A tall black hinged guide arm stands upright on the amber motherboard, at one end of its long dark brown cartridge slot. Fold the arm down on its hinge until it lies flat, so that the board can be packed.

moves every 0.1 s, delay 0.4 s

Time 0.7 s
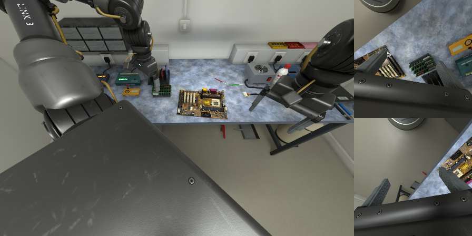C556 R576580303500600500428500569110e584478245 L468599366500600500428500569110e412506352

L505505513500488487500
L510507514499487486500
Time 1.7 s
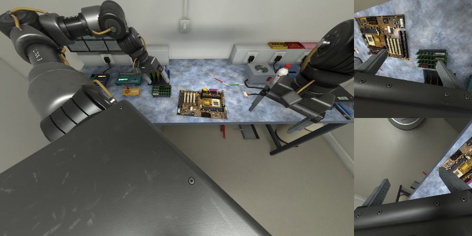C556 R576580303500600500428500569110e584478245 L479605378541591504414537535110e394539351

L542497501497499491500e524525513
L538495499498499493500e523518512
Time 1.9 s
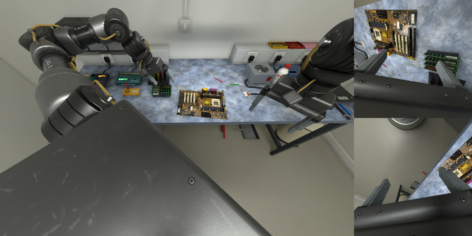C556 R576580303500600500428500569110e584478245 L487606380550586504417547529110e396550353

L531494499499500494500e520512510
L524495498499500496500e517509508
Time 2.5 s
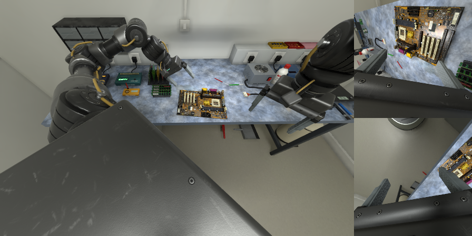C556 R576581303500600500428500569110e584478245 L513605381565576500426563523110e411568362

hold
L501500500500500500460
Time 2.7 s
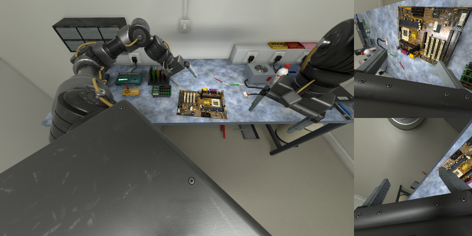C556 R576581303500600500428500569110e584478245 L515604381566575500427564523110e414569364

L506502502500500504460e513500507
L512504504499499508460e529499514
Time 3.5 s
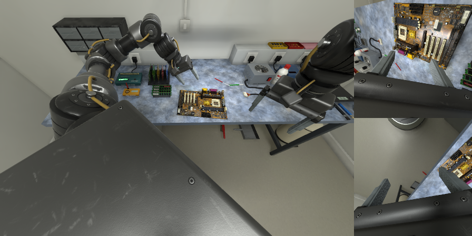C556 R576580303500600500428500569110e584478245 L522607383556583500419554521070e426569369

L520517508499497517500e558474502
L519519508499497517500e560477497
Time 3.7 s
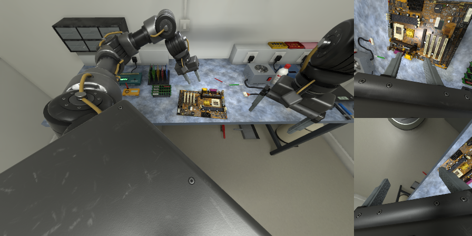C556 R576581303500600500428500569110e584478245 L527610386544590500412544518041e437564373

L517519507500497516500e558482493
L513518506500498514500e552488490
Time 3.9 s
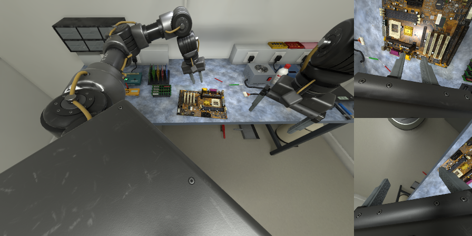C556 R576580303500600500428500569110e584478245 L532612388532595501407532516034e449556376

L509513504500499510500e538493491
L505509502500499507500
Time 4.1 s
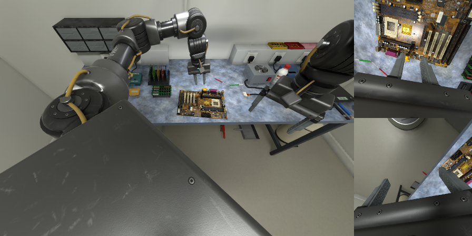C556 R576581303500600500428500569110e584479245 L537617390520598500403520514034e462551377

L502505501
hold
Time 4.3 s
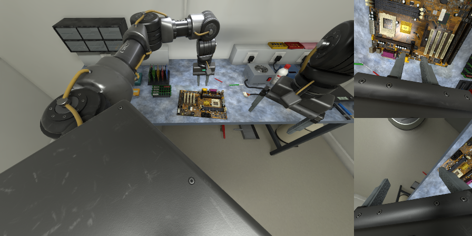C556 R576581303500600500428500569110e584478245 L540621391509600500401509512034e474546375

hold
hold
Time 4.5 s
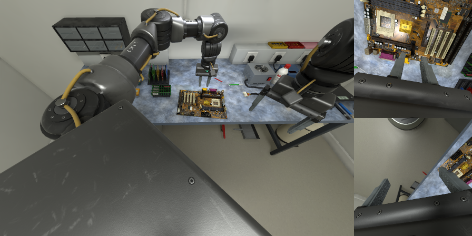C556 R576580303500600500428500569110e583478245 L541623392502600500401502511034e483544373

L500500499
hold
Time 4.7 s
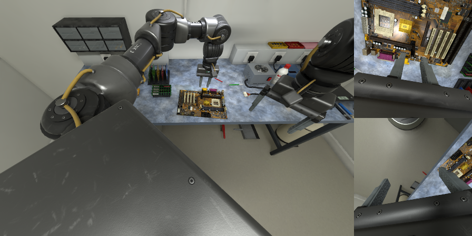C556 R576580303500600500428500569110e584478245 L542624392500600499401500511034e487544372

L500504500
L500512500e500499500
L501520499e503499499
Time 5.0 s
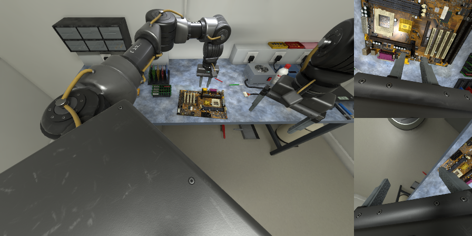C556 R576580303500600500428500569110e584478245 L542624392500600500401500511034e487545372

L501524499e504504499
L501525499e504510499
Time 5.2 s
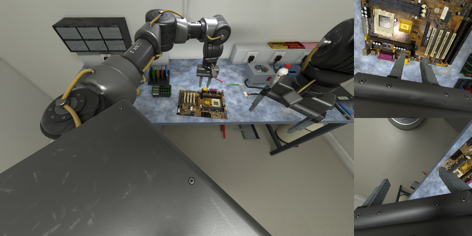C556 R576580303500600500428500569110e584478245 L542624392500600500401500511034e487545372

L500521500
L500514501
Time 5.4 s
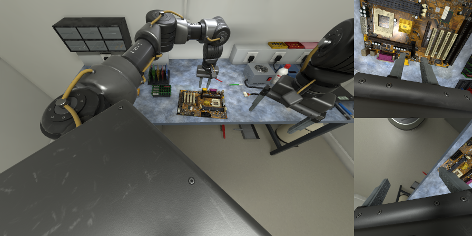C556 R576580303500600500428500569110e584478245 L542626392500600500401500511034e487545372

hold
hold
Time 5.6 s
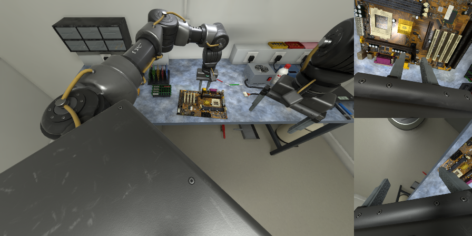C556 R576580303500600500428500569110e584478245 L542632392500600500401500511034e488546372

L500499499501500500474
hold
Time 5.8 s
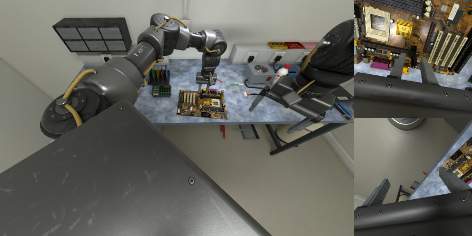C556 R576581303500600500428500569110e584478245 L542637392500600499401500511034e489548372

hold
hold
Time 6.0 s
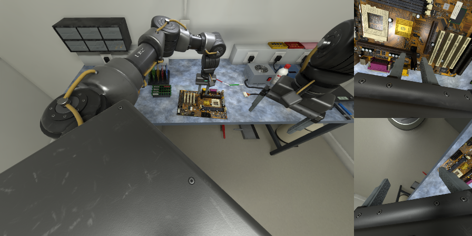C556 R576581303500600500428500569110e584478245 L542638392500600499401500511034e489549372

L500500500500500500497
hold
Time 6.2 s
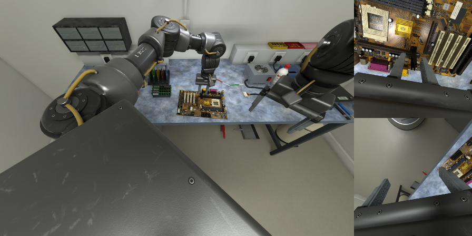C556 R576581303500600500428500569110e584478245 L542638392500600500401500511031e489549372

L500500500500500501500
L501500500500500505500
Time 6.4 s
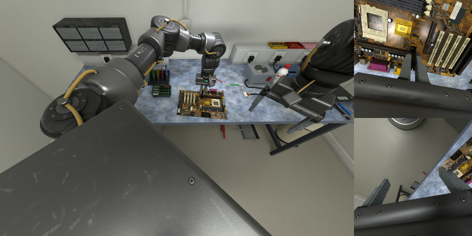C556 R576581303500600500428500569110e584478245 L542638392500600500401500511009e489549372

L502500500501500511500
L503501499501500516500e551497478
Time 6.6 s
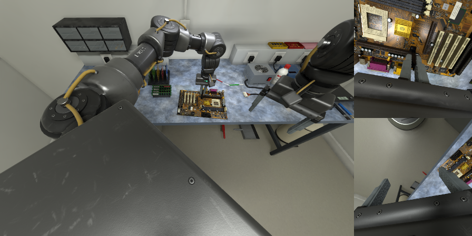C556 R576581303500600500428500569110e584478245 L542638392500600500401500511009e489549372

Re501501500 L503501499502500518500
L503501499502500515500
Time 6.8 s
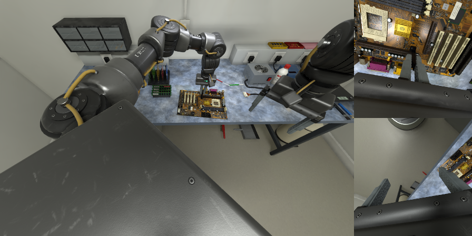C556 R576581303500600500428500569110e584478245 L543638392499600500401499511009e489549372

L503501500502500511519
L501501500501500506500
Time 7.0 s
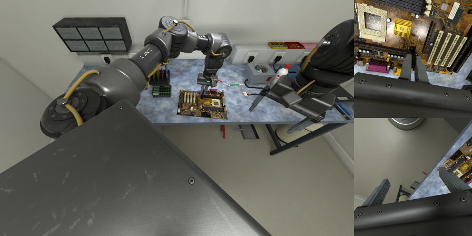C556 R576580303500600500428500569110e584478245 L543638392490599501401489511009e496549369

hold
hold
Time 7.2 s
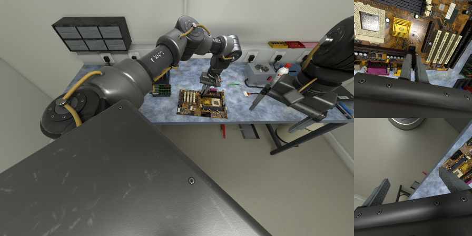C556 R576580303500600500428500569110e584479244 L543638392476597502403476510009e508548363

hold
hold
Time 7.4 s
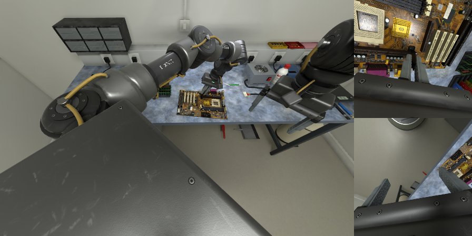C556 R576581303500600500428500569110e584478245 L544638392469595503405469510009e518551356

L502498500500500499500
L509493499500500496500
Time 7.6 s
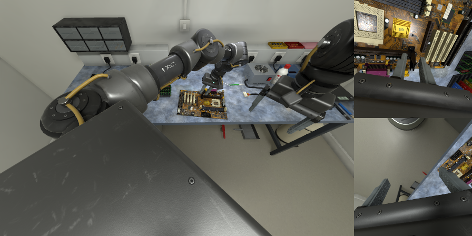C556 R576581303500600500428500569110e584478245 L544638392469595503406469510028e520553354

L516489498499500492500
L517492498499500489500
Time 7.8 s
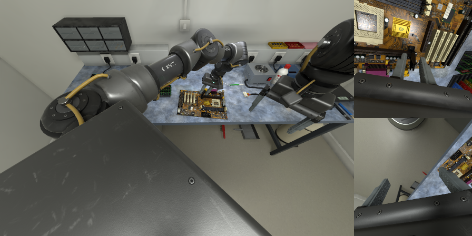C556 R576580303500600500428500569110e584478245 L544638392469595503405469510028e520553354

L516498498499500488500
L514504499498500488500
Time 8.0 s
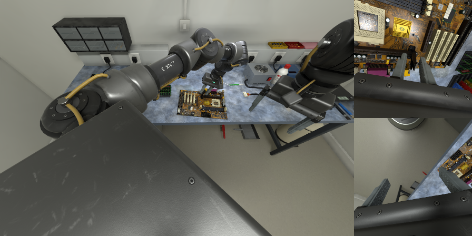C556 R576580303500600500428500569110e584478245 L544638392470595503405470510028e520552354

L513508499498500489500
L511511499499500490500
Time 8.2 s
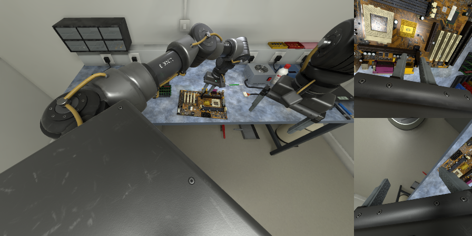C556 R576580303500600500428500569110e584478245 L548635391477597503403477510028e518550356

L509511498499500491500
L505511499
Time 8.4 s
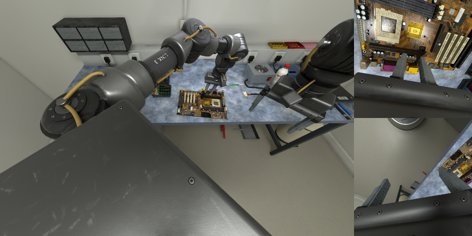C556 R576580303500600500428500569110e584478245 L552635391485599502402485510028e513548359

L502510499500500498500
L501506500
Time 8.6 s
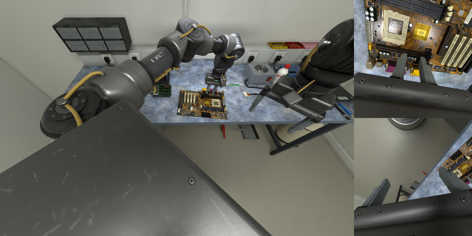C556 R576580303500600500428500569110e584478245 L554637391493600501401493511028e509549362

hold
hold
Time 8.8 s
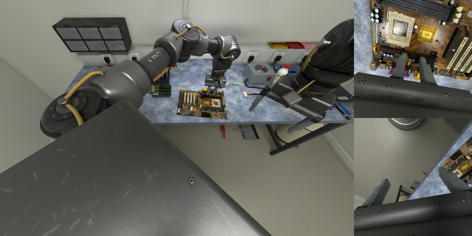C556 R576580303500600500428500569110e584478245 L556640391499600500401499510028e506550364

hold
L500494500
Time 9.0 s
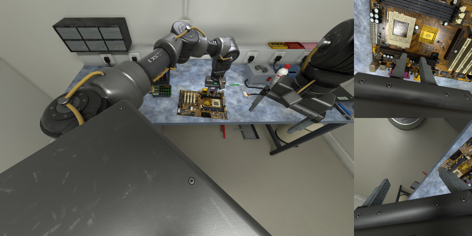C556 R576580303500600500428500569110e585478245 L556641391500600501401500510028e505551365

L499481500499500500540
L496465501500500500540
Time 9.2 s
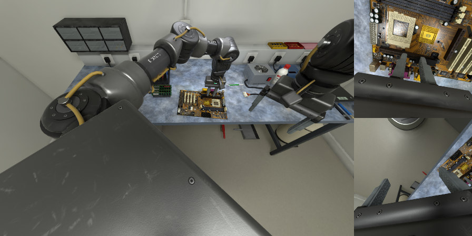C556 R576580303500600500428500569110e584478245 L556641391500600501401500510028e505551365

L492455500500500500540
L490451500500500500540e485466504
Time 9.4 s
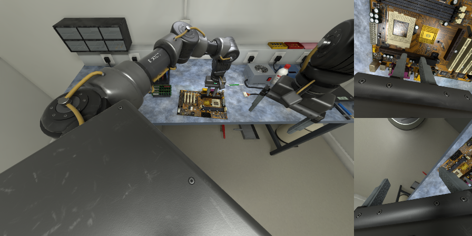C556 R576580303500600500428500569110e584478245 L556641391500600500401500510028e505551365

L489454501500500500540e487462501
L491464501500500500535e488469500
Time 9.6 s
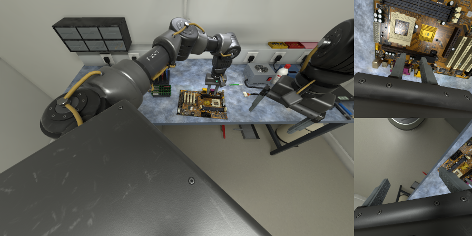C556 R576581303500600500428500569110e584478244 L556635390500600500401500510039e504549365

L493476501e492478499
L496488500e497488499
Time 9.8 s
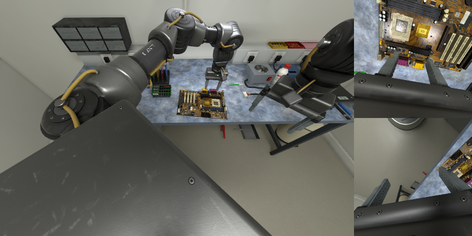C556 R576580303500600500428500569110e584478245 L554625391500600500401500510068e501543366

hold
hold
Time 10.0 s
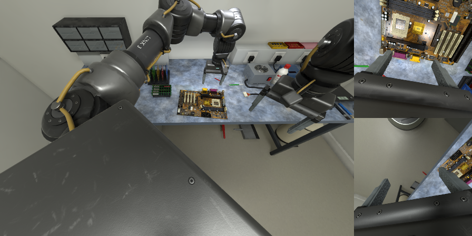C556 R576580303500600500428500569110e584478245 L552616391500600501401500511097e498535367

hold
hold
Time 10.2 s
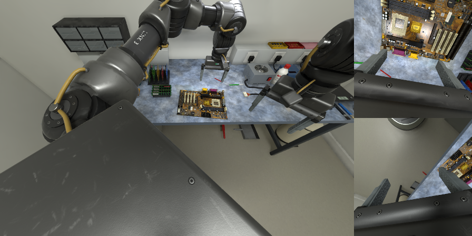C556 R576580303500600500428500569110e584478245 L551611391500600501401500510110e496530367

hold
hold
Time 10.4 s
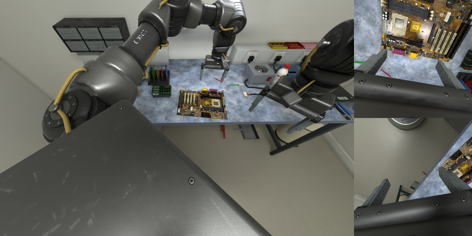C556 R576581303500600500428500569110e584478245 L550611391500600500401500510110e496529367

hold
hold
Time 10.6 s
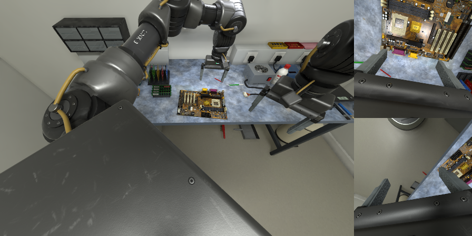C556 R576581303500600500428500569110e584478245 L550611391500600500401500510110e496529366

hold
hold
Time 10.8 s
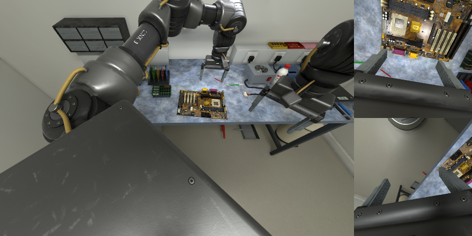C556 R576581303500600500428500569110e584478245 L550611391500600500401500510110e496529366

hold
hold
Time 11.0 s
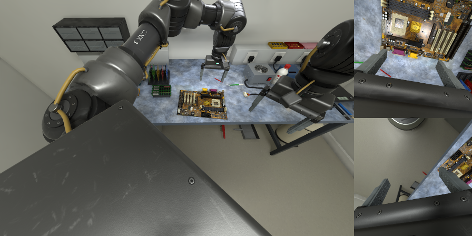C556 R576581303500600500428500569110e584478245 L550611391500600500401500510110e496529366

done
